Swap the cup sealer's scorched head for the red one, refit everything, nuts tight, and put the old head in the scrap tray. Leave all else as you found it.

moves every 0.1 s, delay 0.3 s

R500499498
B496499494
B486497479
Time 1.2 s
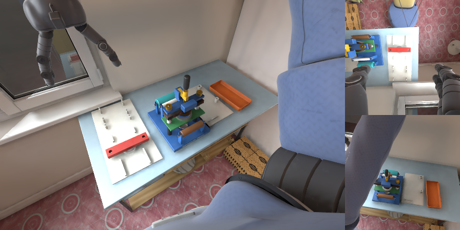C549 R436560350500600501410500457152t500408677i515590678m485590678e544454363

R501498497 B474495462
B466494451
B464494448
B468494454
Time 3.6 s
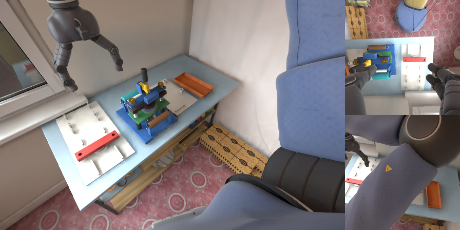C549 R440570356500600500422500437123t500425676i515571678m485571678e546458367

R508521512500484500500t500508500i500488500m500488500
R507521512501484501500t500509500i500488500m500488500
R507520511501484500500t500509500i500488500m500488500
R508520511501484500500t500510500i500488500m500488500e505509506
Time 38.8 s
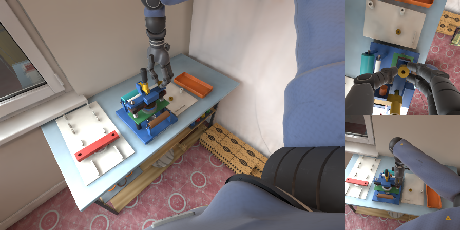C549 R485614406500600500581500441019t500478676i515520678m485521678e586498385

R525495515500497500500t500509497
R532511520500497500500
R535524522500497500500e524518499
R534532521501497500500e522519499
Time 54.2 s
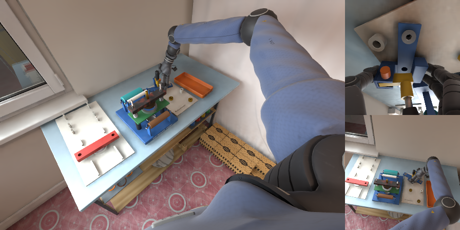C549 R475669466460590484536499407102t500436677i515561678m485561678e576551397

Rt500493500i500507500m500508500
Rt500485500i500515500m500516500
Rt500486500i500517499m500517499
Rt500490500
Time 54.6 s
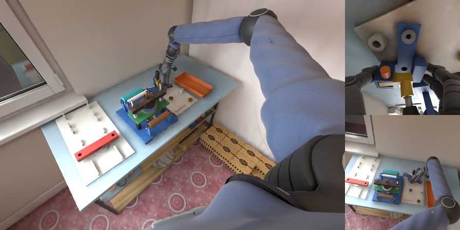C549 R475669466460590484536499407110t500432677i515564679m485564679e576551397

Rt500494500
Rt500497500
Rt500499500i500501500m500501500
R499498499t500501500
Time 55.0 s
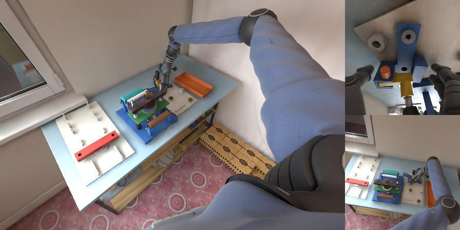C549 R476669466460590484536499407142t500417677i515581678m485582678e576551397

hold
hold
hold
hold
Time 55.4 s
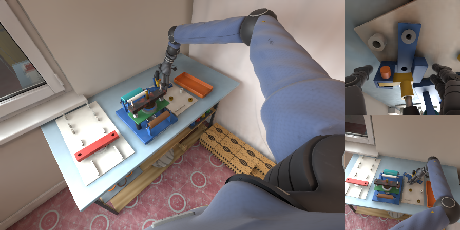C549 R475669466460590484536499407145t500415677i515583678m485583678e576551397

hold
R500498498501500501500
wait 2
R500497499
hold
Rt500504500i500495500m500495500
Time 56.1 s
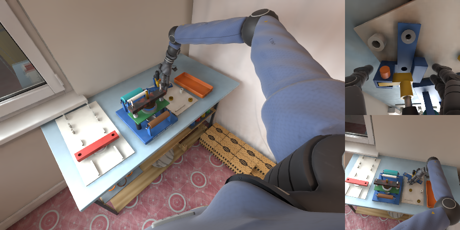C549 R476669466460590484536500407145t500415677i515583678m485583678e577552397

R502494500t500512500i500487500m500488500
R505489501i500488500m500488500
R509480502t500508500i500488500m500488500
R512472503t500505500i500487500m500488500
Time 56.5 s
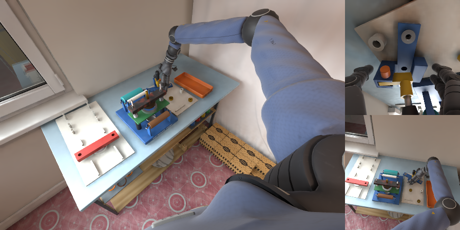C549 R476668466460590484536500407143t500417677i515582678m485582678e577551397

R513467503t500505500i500487500m500488500
R515465501500499498500t500506500i500488500m500488500
R518460494501497496500t500508500i500488500m500488500
R521456486503495494500t500509500i500488500m500488500
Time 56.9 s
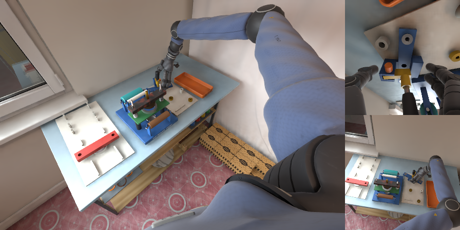C549 R479661467460590485536500407114t500429677i515565678m485566678e581547396

R522455477503494493500t500509500i500488500m500488500
R518457471503494493500t500510500i500488500m500488500e513468492
R510459466503493492500t500510500i500488500m500488500
R503460461502493492500t500509500i500488500m500488500
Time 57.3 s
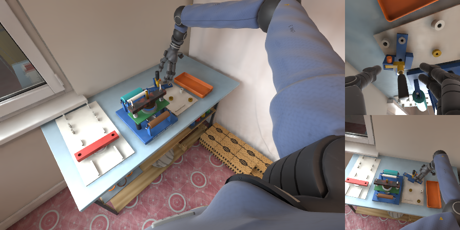C549 R487645465464592486539501408090t500438677i515550678m485551678e587537394

R496462458502493492500t500511500i500488500m500488500
R492466457502493492500t500512500i500489500m500488500e497474495
R487470454502494492500t500512500i500495500m500495500e489466495
R484473453502494493500t500513500i500496500m500495500e486465495
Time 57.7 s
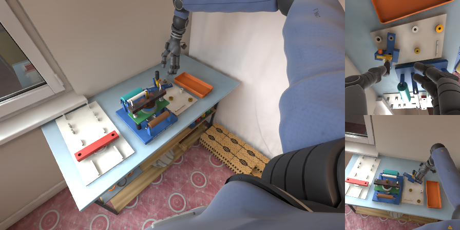C549 R493627452475596488547501412064t500449677i515535678m485536678e595523390

R482476452502493493500t500513500e483470496
R481479451502493493500t500503499i500496499m500496499e477465495
R479483450502494492500t500510496i500491497m500491497e473467496
R477486450502494492500t500504499i500498500m500498500e471475499
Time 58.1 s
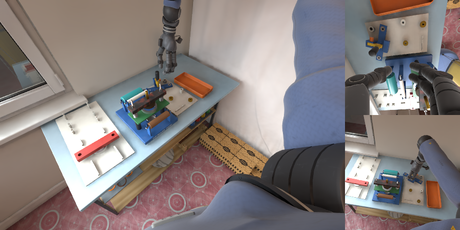C549 R489616436485598490554500416042t500462677i515526678m485527678e593509387

R476493450502494493500t500512498i500495499m500494499e467480500
R475498451502494493500t500516495i500491497m500490497e461472496
R475503454502494494500t500497502i500504501m500505501e458476497
R477506460502495495500m500508502e463488500
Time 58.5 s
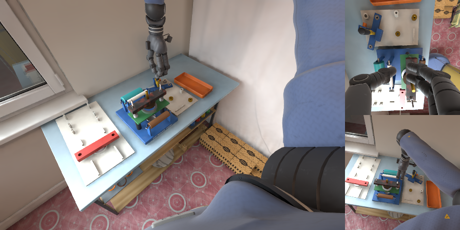C549 R480607413498600494562497422022t500475675i515520676m485520677e583496385

R483508472i500509503
R490506483
R496502492t500499500
hold
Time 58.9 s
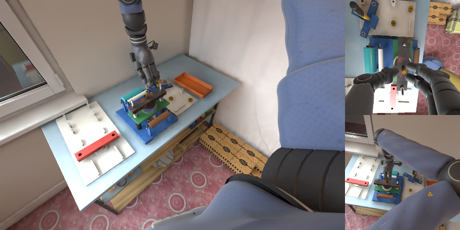C549 R470609395507600499568494427020t500478676i515521677m485521677e567486384

R499499499
hold
hold
hold
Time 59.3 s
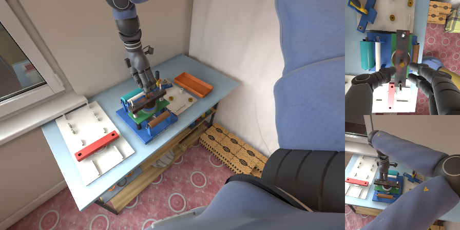C549 R468610390507600498569494428027t500474677i515524678m485524678e564487384

R500502499t500502500i500498500m500499500
R499507499500500499500t500506498i500495499m500496499
R499513499t500503499i500498499m500498499
R500517499t500499500i500501500m500500501
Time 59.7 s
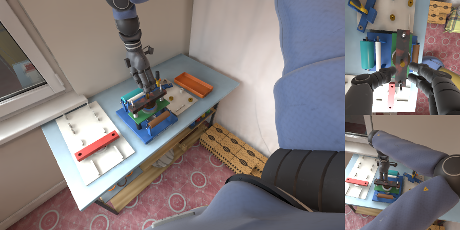C549 R468611390507600498569494428027t500474677i515524678m485524678e564487385

R501514499
R501509499t500498501i500501501m500501501
R500504498
R499500498
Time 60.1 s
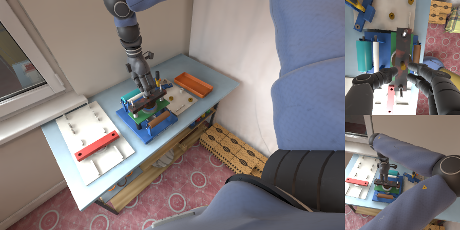C549 R468617390508600498569493428023t500477676i515522678m485522678e562490386

hold
hold
Rt500504500i500495500m500495500
Rt500505500i500494500m500494500
Rt500505500i500494500m500494500
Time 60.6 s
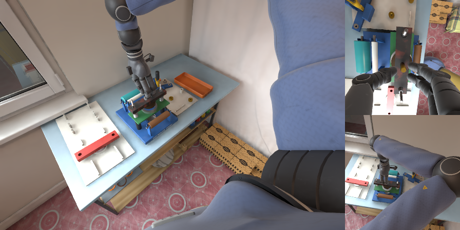C549 R468619390508600498569493428025t500475677i515523678m485523678e562492387

Rt500505500i500494499m500494499
Rt500505500i500494499m500494499
Rt500505500i500494500m500494500
Rt500502500i500499500
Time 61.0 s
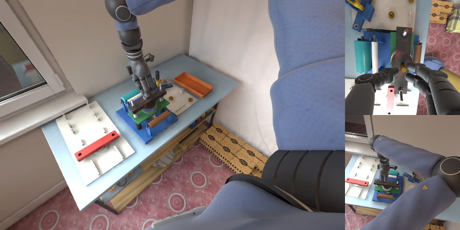C549 R468619390508600498569493428014t500481676i515517678m485517678e562492387

Rt500499500m500495500
Rt500502499i500497499m500499499
Rt500505498i500495498m500498498
Rm500499499
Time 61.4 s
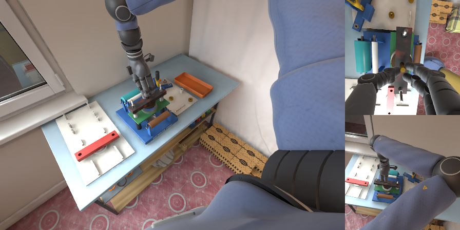C549 R468619390508600498569493428006t500484677i515514679m485511678e562492387

hold
hold
R500493499
R500486500e502494497
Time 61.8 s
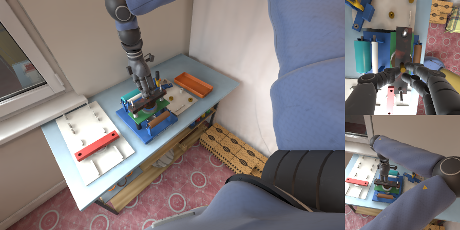C549 R468619390508600498569493428004t500485676i515514678m485509677e562492387

R501480504500501500500e504490495
R503479511500502500500e507491495
R508482525500503500500e510494496
R513488538500503500500
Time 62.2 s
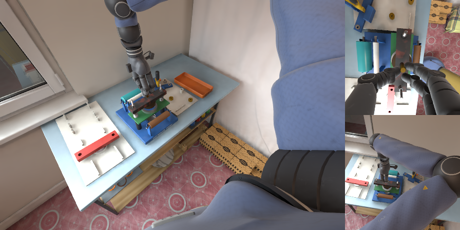C549 R468616391508600498568493427004t500485676i515514678m485508677e562490386

R517495546500503500500
R520502547501504500500
R523510543501504499500
R526517538501503499500
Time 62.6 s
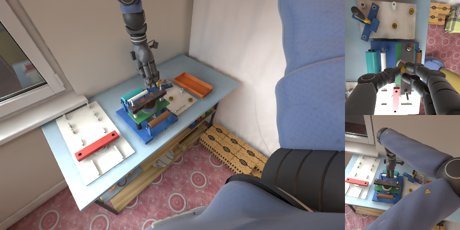C549 R472609404507600497565493425004t500485676i515514678m485508677e566487385

R528524534501503500500e513516505
R530529529501503500500
R530533523501503500500
R529537520501503500500
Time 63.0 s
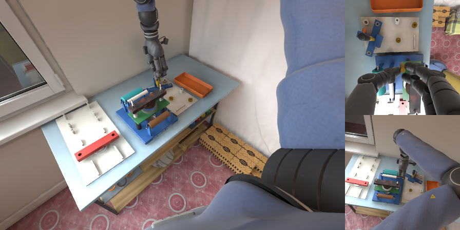C549 R483615423508600496561492421004t500485676i515514678m485508677e571492386

R528539517501503500500
R526540514501503500500e516534508
R525542512501503500500e518539508
R524544511501503500500e514537507
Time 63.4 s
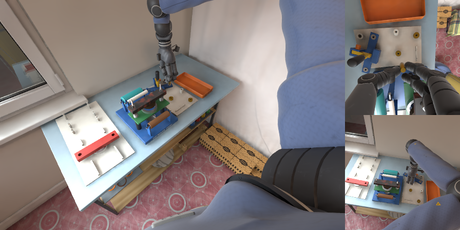C549 R495629432507600496558492419004t500485676i515514678m485508677e578501388

R519543508501502500500e510533506
R513539505501502500500e510538506
R507530502e507533505
R503521500
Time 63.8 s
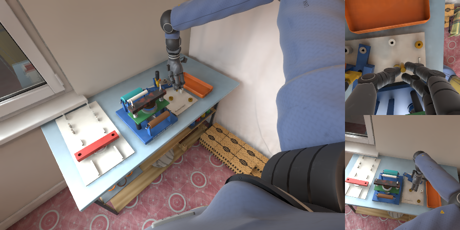C549 R507650439507600495554492416004t500485676i515514678m485508677e584515391

R500512499
R499508498
R499504499
R500503499
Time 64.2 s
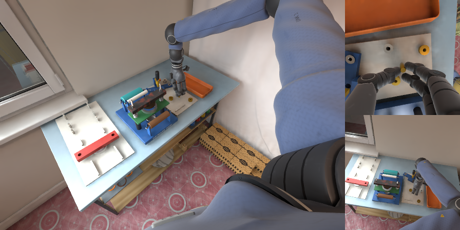C549 R510663440507600496553493415004t500485676i515514678m485508677e587527393

hold
hold
hold
R500498499
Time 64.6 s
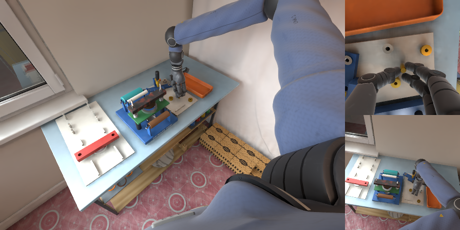C549 R509665440507600496553493415003t500486676i515514678m485508677e586529393

hold
hold
hold
hold
hold
